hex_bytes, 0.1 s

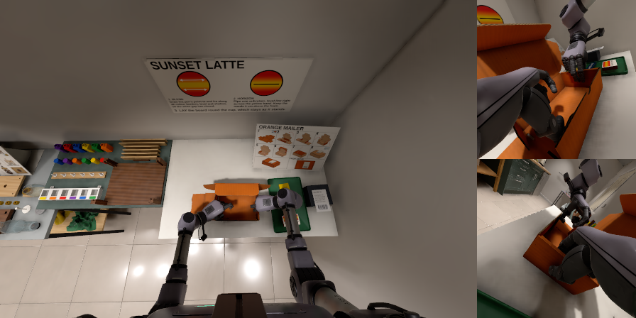R 105 937 76, -21 98 1, -97 -21 -9, 6, tips 16 37 123, 21 58 125, 5 57 124, -12 43 55, -28 41 51. L -59 913 60, 51 86 6, -62 41 -68, 30, tips 14 -16 108, 24 -78 110, 5 -44 75, -11 -40 67, -27 -37 60. Base. Camera 976, 0 93 36, 100 0 0

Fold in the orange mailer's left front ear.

800800800800800800FE880080080080080080080080080080080080080080080077481A7D87C87F5805AEC800800800800800800800800800800800800800800800800800800
